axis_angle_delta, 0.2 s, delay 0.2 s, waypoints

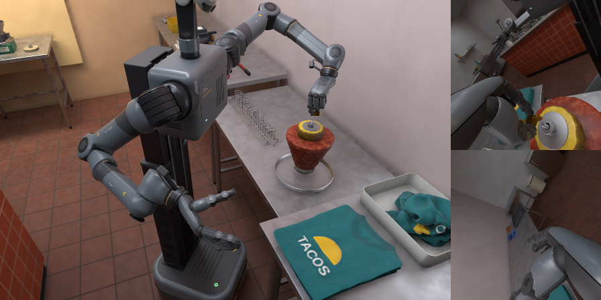R 360 -426 1200, 92 39 8, 38 -82 -42, 96, tips 17 -13 122, 29 106 123, 6 107 125, -18 107 121. L 451 235 1138, 9 -12 -99, 26 96 -9, 6, tips 16 -28 123, 24 -57 125, 6 -45 63, -14 -43 56. Base. Camera 538 -882 1775, -31 73 -61, 93 37 -2

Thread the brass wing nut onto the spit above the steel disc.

right position: 0.0 0.0 0.0
left position: -0.4 0.1 -1.4; gripper: 0.0; thumb: 0.2 -0.7 -0.2; index: -0.1 0.7 -0.3; middle: 0.0 0.0 0.1; ring: 0.0 0.1 0.0
base: 0.0 0.0 0.0
